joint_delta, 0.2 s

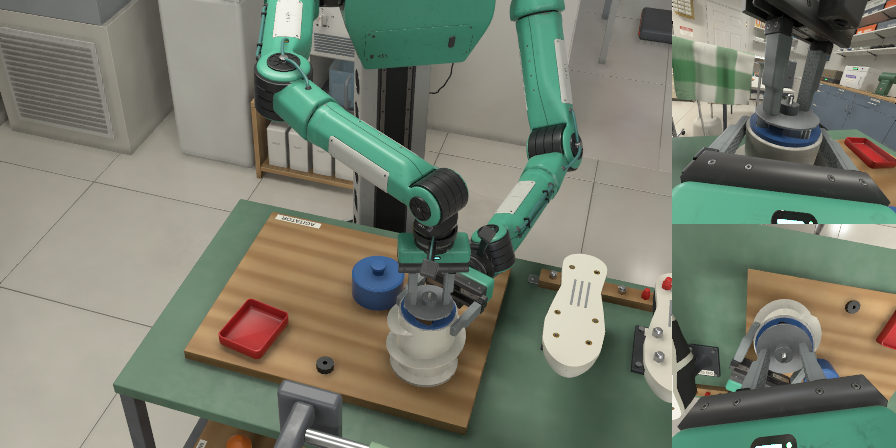R joints 88 13 -93 49 -89 86 -136, 780 -114 185, 0 1 -100, -14 -99 -1, 44. L joints 39 4 -45 66 97 -10 113, 778 -112 142, 68 -73 0, -73 -68 0, 99. Torso joints 655. Base. Camera 1753 -402 1184, -76 10 -64, 14 99 -1

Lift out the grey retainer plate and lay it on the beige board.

R500500500499500501499460 L504503493498496501511481 B500500500
